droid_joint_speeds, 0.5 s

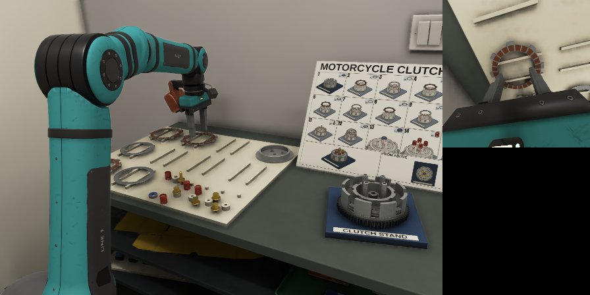R joints -5 12 90 0 77 -73, 780 62 909, 1 0 -100, -98 21 -1, 53. Camera -292 -443 1312, 86 35 -37, 35 -94 -6

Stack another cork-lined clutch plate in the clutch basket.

[0.00, 0.01, 0.05, 0.00, -0.06, 0.00, 0.51]
